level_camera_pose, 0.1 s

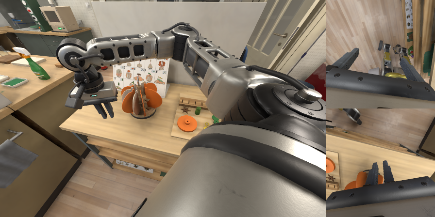R -204 300 269, 0 100 0, -97 0 -23, 14. L -346 206 -104, 0 100 0, 67 0 74, 110. Base. Head -48 45. Camera 508, 0 71 71, 100 0 0
R449575317500600500403500477014 L414552224500600500567500574110 B500500500 E500500

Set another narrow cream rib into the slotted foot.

B500500437
